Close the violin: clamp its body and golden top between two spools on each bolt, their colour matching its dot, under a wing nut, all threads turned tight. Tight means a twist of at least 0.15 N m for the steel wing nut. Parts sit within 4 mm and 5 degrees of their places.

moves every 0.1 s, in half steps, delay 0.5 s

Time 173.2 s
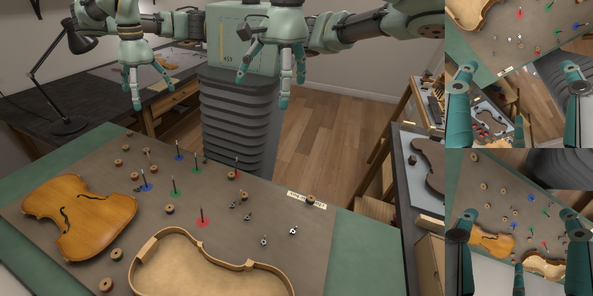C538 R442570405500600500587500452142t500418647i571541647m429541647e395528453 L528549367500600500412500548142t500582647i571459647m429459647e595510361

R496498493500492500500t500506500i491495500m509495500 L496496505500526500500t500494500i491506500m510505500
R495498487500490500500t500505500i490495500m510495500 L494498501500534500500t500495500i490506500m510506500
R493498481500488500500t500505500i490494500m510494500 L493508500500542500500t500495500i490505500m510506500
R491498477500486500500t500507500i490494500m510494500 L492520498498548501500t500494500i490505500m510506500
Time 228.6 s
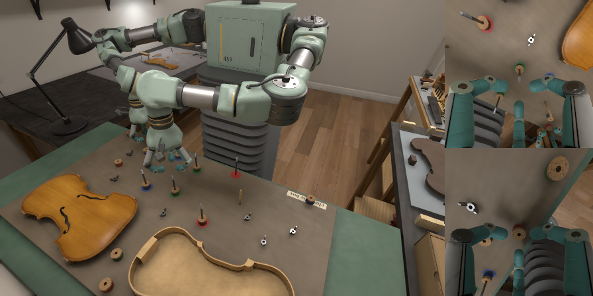C538 R421635437500600501555500584040t500472632i524514633m476514632e385554493 L462612369500600500418500443038t500527633i524487632m477487633e532554361

Rt500503497i493496494m506496495 L504498500
R503496501t500506497i492495495m508496495
R503482501t500506498m507496496 L504490500
R504464500 L507484500
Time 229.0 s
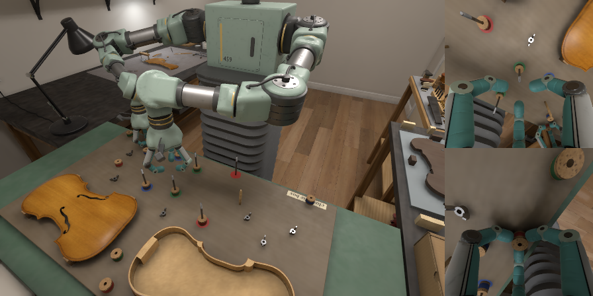C538 R421640437500600500555500584022t500483633i517510633m483510633e385557492 L462612369500600500418500443038t500527633i524487632m477487633e532554361

R511430496 L511484498
R524402490i493496496 L514488496
R551378477 L518494492
R580374462 L525496488
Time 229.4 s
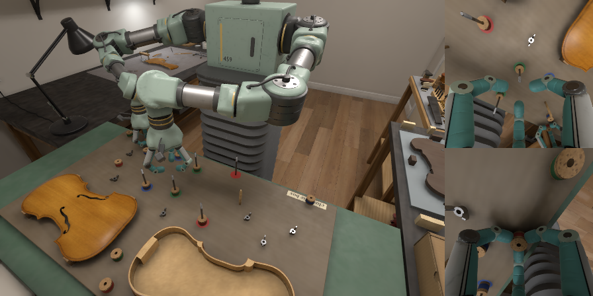C538 R421640437500600500555500584020t500482631i516509631m484509631e385557492 L462612369500600500418500443038t500527633i524487632m477487633e532554361

R609392445500498500500 L532498483
R631418434e531476340 L538498482e533512490
R647450427 L542498480e535510489
R656474422500498500500 L543498479
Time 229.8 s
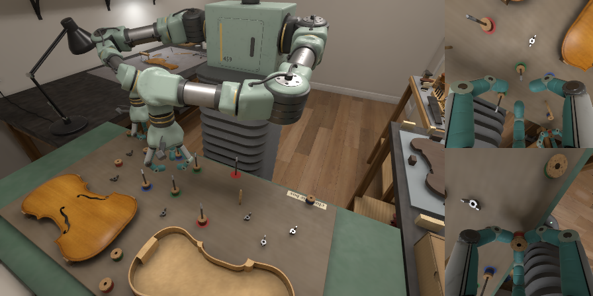C538 R423629436500600500555500583020t500482631i516509631m484509631e384554492 L463610368500600500418500443038t500527633i524487632m477487633e533553361

R660490422500496500500 L542496480
R662496421 L538496482
R664498420 L533496485
R666496419499498498500 L530498487
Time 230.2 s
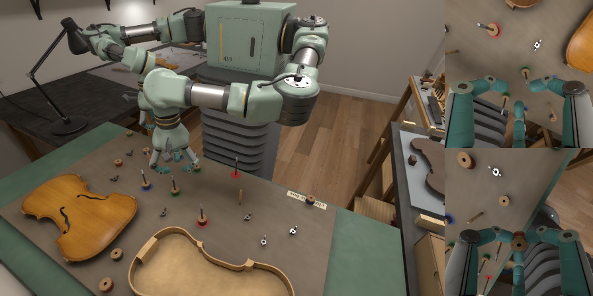C538 R439613427500600500554500584020t500482631i516509631m484509631e386548476 L467610365500600500418500443038t500527633i524487632m477487633e537553359

R664498420 L523498491
R662498421499496498500 L518498494
R657498424 L511498498
R647498430
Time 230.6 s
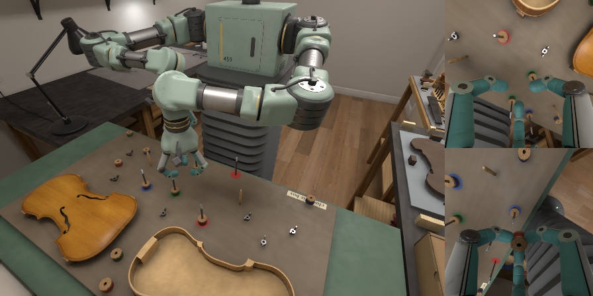C538 R464611414499600500553500585020t500482631i516509631m484509631e398549446 L474610362500600500418500443038t500527633i524487632m477487633e543553357

R622498442t500505497i493496497m508497496 L503496501
R595498456
R562498471 L501496502
R538498482
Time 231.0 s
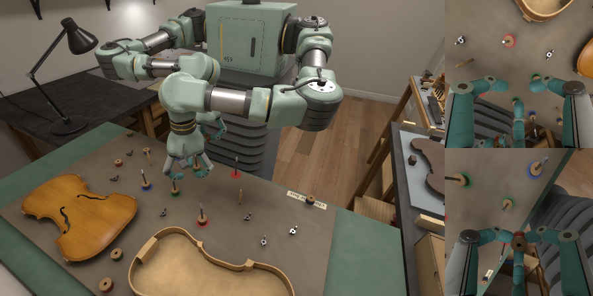C538 R489612401500600500552500585020t500482631i516509631m484509631e420552424 L477610360500600500418500443038t500527633i524487632m477487633e547553356

hold
R509496499
hold
hold
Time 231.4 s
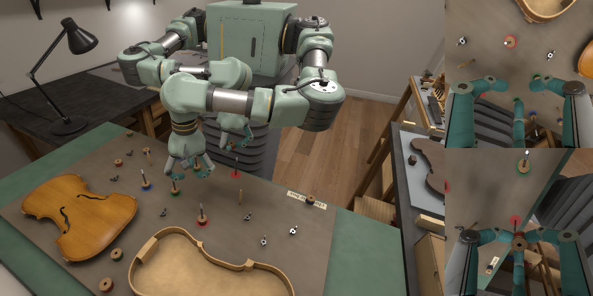C538 R508612391500600500551500586020t500482631i516510632m485509631e440552412 L478610360500600500418500443038t500527633i524487632m477487633e547553356

R499498503
hold
hold
hold
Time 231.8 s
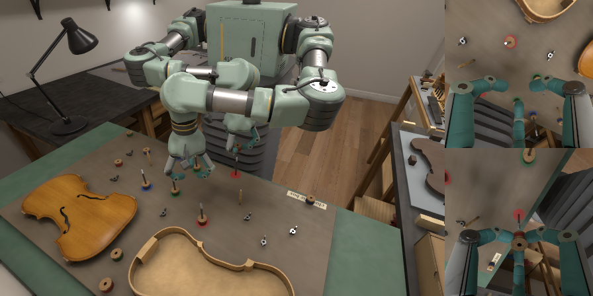C538 R512612390500600500551500586020t500482631i516510632m485509631e445552410 L478610360500600500418500443038t500527633i524487632m477487633e548553356

hold
R498498504 L496498505
R496498505
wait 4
R499502503t500506497i491495494m509496495
R498510501t500507496i489494493m510495494
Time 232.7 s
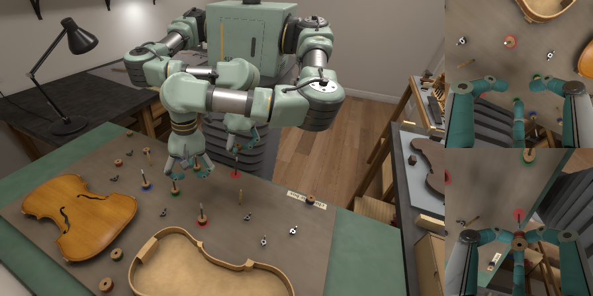C538 R511612390500600500551500586020t500482631i516510632m485509631e445552410 L477610360500600500418500443038t500527633i524487632m477487633e547553356

R498522501
R499530498m511495493
R500534500
R501532502
R499524503
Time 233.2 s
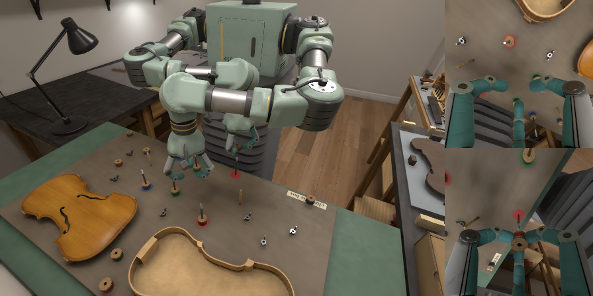C538 R511612390500600500551500586020t500482631i516510632m485509631e444552410 L477610360500600500418500443038t500527633i524487632m477487633e547553356

R499514503
hold
R499502503
hold
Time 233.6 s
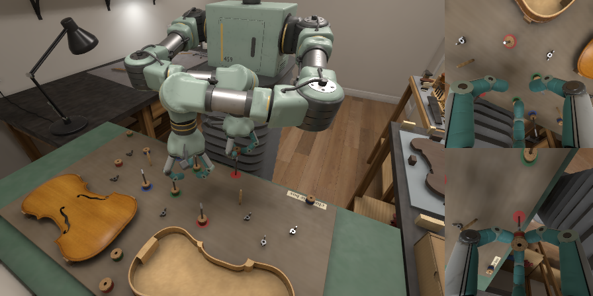C538 R511616389500600500551500586020t500482631i516510632m485509631e444555411 L477610360500600500418500443038t500527633i524487632m477487633e547553356

hold
hold
R499504503 L501498502
R499512503t500506497i490495494m510496494 L503498501
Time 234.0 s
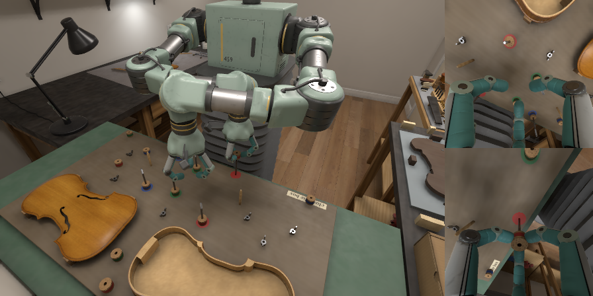C538 R511619389500600500551500586020t500482631i516510632m485509631e445557411 L477610360500600500418500443038t500527633i524487632m477487633e547553356

R499528503 L508496498
R499544503t500505498i491496495m509496495 L512496497
R499562503i492496495m508496495 L518494494
R499572503 L521494492
R499574503t500504497m508497495 L524492490
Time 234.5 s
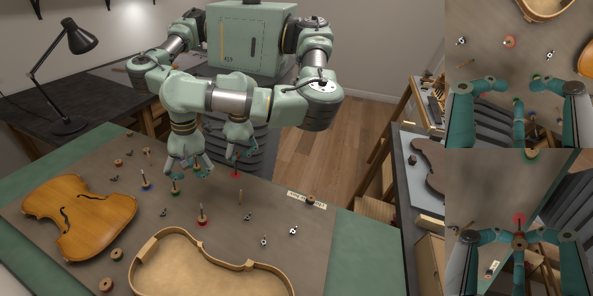C538 R511620389500600500551500586020t500482631i516510632m485509631e445557411 L477610360500600500418500443038t500527633i524487632m477487633e547553356

R499568503 L528492488
R499552503 L531492486
R500536504500498500500t500503498i494497496m506498496 L533492485
R500518504500494500500t500501500i498499499m502499499 L536492486
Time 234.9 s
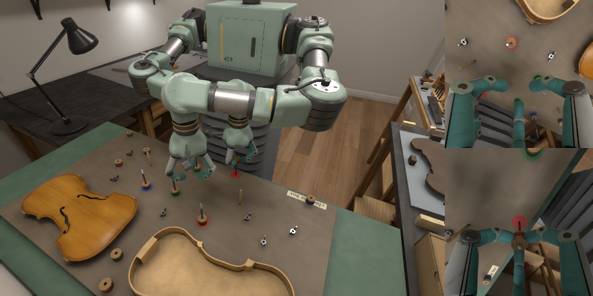C538 R511626389500600500551500586020t500483631i516510632m485509631e445561412 L479610359500600500418500443038t500527633i524487632m477487633e549553355

R501508502500492500500t500499500i501500500m499500500 L538490485
R499500503498496501500t500498500i502501500m498501500 L539490484
R499496503498504501500t500496500i503502500m497502500 L539490484
R499484503t500495500i503502500m496502500 L542490485
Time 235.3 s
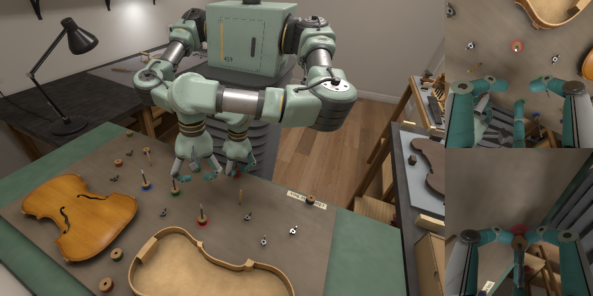C538 R511637389500600500551500586020t500482631i516510632m485509631e446569414 L483609357500600500418500443038t500527633i524487632m477487633e553552354

R499468503t500493501i505503501m494503501 L540490486
R498440501500502500500 L541490487
R497414502 L541490487
R489394502500504500500i502500500 L541492490
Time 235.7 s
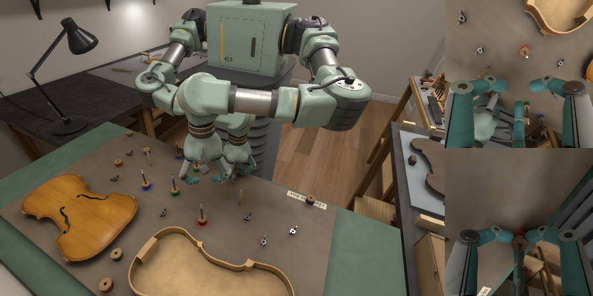C538 R511640389500600500549500587023t500481631i517511632m483510632e446570414 L489608354500600500418500443038t500527633i524487632m477487633e559551353

R478388502500508500500 L541492490
R453404500500518500500e455448506 L538492494
R426428497500528500500 L536490495500500500500
R394458493500540500500 L535490496
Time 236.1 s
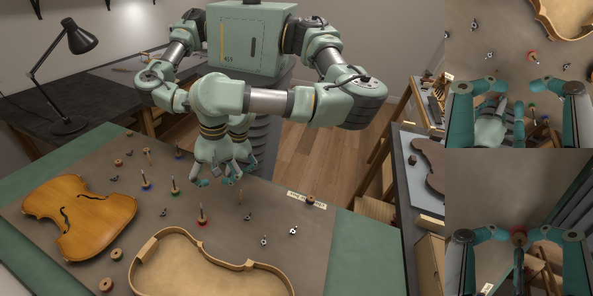C538 R511635389500600500551500586036t500474632i522514632m478513632e446565413 L496607351500600500418500443038t500527633i524487632m477487633e567550352

R368478489500550500500 L531492498
R351490488500560500500 L531492501
R341496487500566500500 L529492502
R337498487500568500500 L528492504
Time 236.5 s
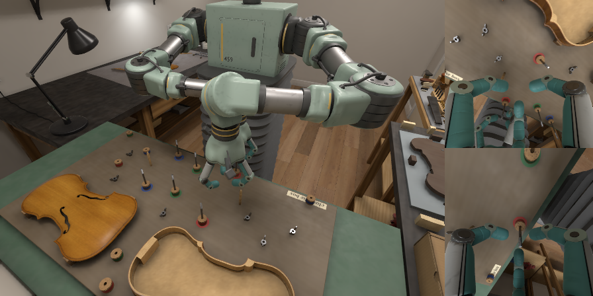C538 R508620389500600500554501584037t500473632i523513632m477513632e442557412 L502606349500600500418500443038t500527633i524487632m477487633e572549352

R334498486500570500500 L526494505
R332496487500572500500 L523494507
R332498487500572500500 L519494509
R332498487500572500500 L518494510
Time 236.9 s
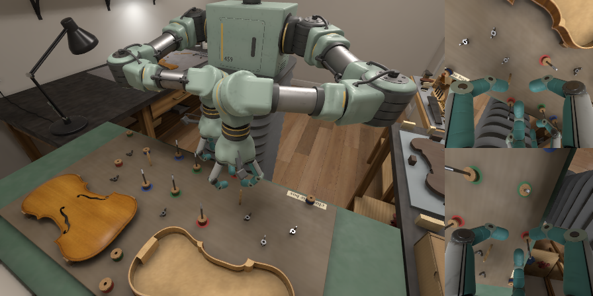C538 R490615387500600500573500568037t500473632i523513632m477513632e427555419 L507605348500600500418500443038t500527633i524487632m477487633e577548353

R332498487501572502500 L516494511
R332498487501572502500 L514496512
R334496486501572502500 L513496513
R335496488498570501500 L511496514
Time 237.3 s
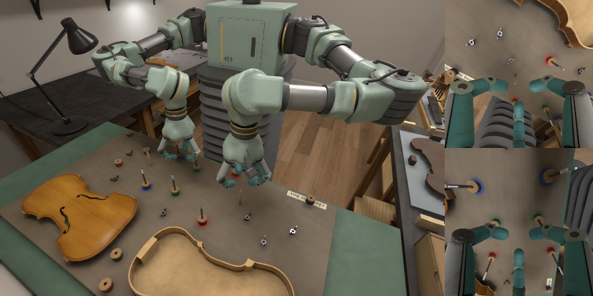C538 R464615385500600500593500537037t500473632i523513632m477513632e412556431 L511604348500600500418500443038t500527633i524487632m477487633e581548353

R334496486498570501500 L509496516
R335498488498570501500 L507496517
R335498488498570501500 L507496517
R344496487498566501500 L505498516
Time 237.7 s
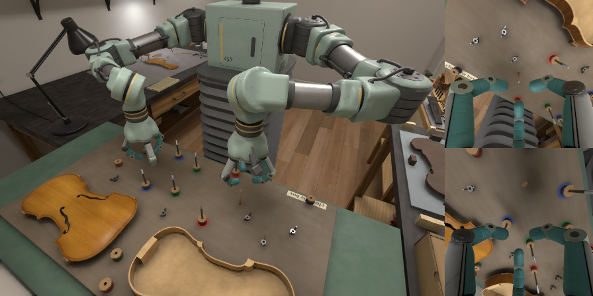C538 R438615382500600500600500498037t500473632i523513632m477513632e402555443 L514604350500600500418500443038t500527633i524487632m477487633e584548353

R355496490501558502500 L506498515
R381496491501546502500 L504498514
R408496494499536503500 L503496512e500508500
R441498498499524503500 L502496511e500510500
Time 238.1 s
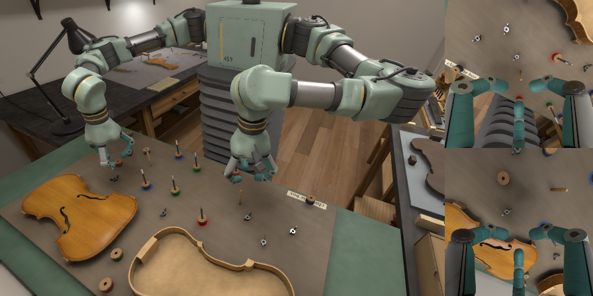C538 R412615380500600500592500460037t500473632i523513632m477513632e397555449 L515604352500600500418500443038t500527633i524487632m477487633e586548354

R465496500 L503498510
R484496500 L502498508
R494496501 L501498506
R499498503500502500500
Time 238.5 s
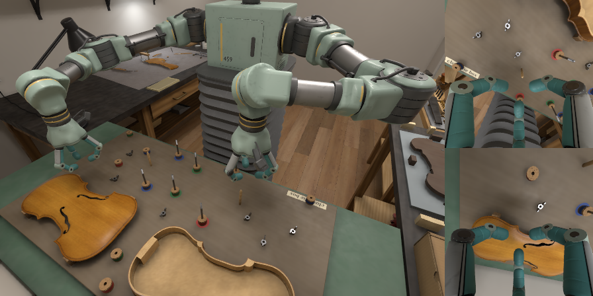C538 R388615378501600500574500433037t500473632i523513632m477513632e398553448 L516604354500600500418500443038t500527633i524487632m477487633e586548354

hold
hold
hold
hold
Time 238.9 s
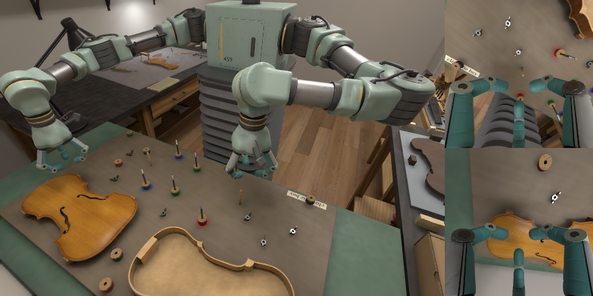C538 R380615377500600500566500425037t500473632i523513632m477513632e399553446 L516604355500600500418500443038t500527633i524487632m477487633e586549354

hold
R504496502
L504496502
R505496504
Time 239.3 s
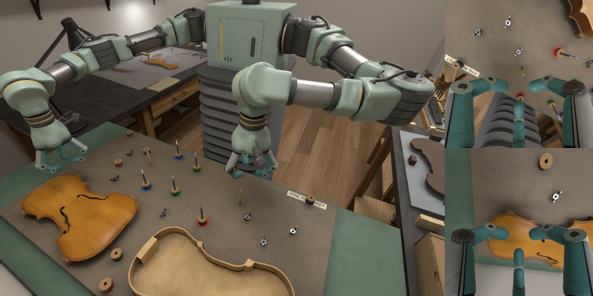C538 R380615377500600500566500425037t500473632i523513632m477513632e399553445 L516604355500600500418500443038t500527633i524487632m477487633e586549354

hold
R504496502 L501498502
L501498502
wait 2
Rt500496503i503502503m496502503
Rt500477510i520512511m480512511
Rt500447508i547527510m453527510
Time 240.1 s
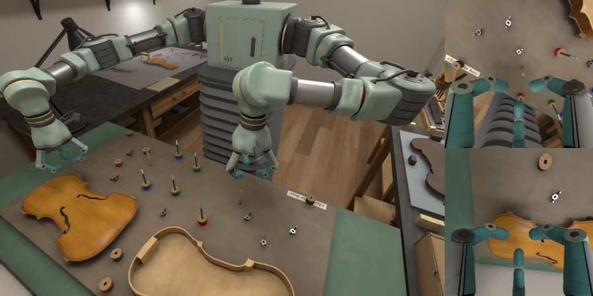C538 R380615377500600500566500425037t500473632i523513632m477513632e399553446 L516604355500600500418500443038t500527633i524487632m477487633e587549354

Rt500434498i563536497m437536497
Rt500441486i555532485m445532485
Rt500466486
Rt500484490
hold
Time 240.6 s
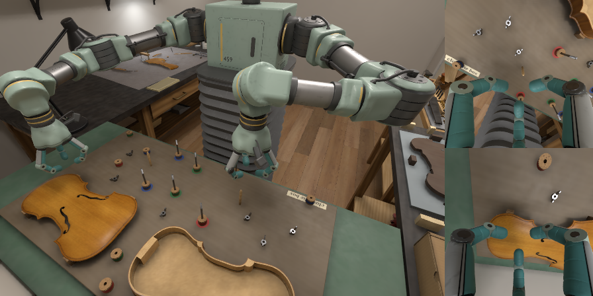C538 R380615377500600500566500425048t500468636i527516636m472516636e399552445 L516604355500600500418500443038t500527633i524487632m477487633e587549354

hold
B500500503
B500501513
B501504527
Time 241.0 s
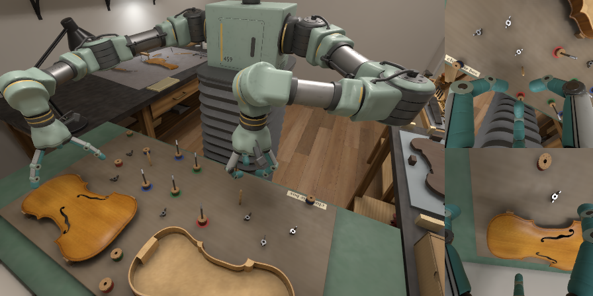C538 R380615377500600500566500425142t500396631i591553632m409553632e399552445 L516604355500600500418500443038t500527633i524487632m477487633e587549354

B502506541
B502508553
B502509563
B502511570
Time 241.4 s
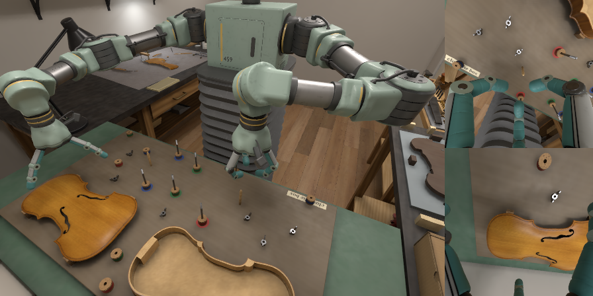C538 R380615377500600500566500425142t500391627i595555629m405555629e399552445 L516604355500600500418500442038t500527633i524487632m477487633e587549354

B502511575
R501496506 B502511577
B502511576
B503511571
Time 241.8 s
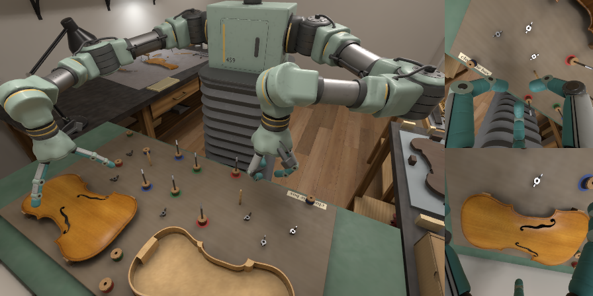C538 R394615360500600500574500432142t500391627i595555629m405555629e406552430 L531604353500600500425500434038t500527633i524487632m477487633e602549360

B502510565
B502508555
B501506544
B501504530
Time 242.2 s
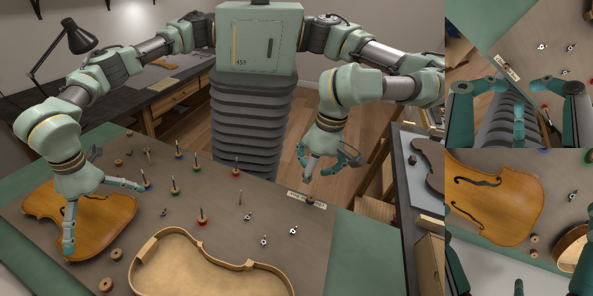C538 R426615331500600500586500450142t500391627i595555629m405555629e422552402 L562604354500600500441500419038t500527633i524487632m477487633e629549376

B501502516
hold
hold
hold
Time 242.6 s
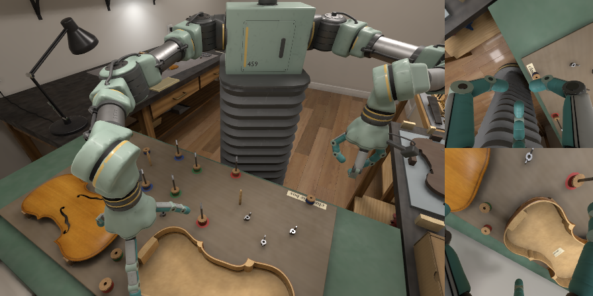C538 R460615312500600501594501467142t500391627i595555629m405555629e442552381 L589604360500600500457500410038t500527633i524487632m477487633e650549394

hold
hold
R500502504t500505505i495497504m505497504
R499512503t500512510i489493508m512493508
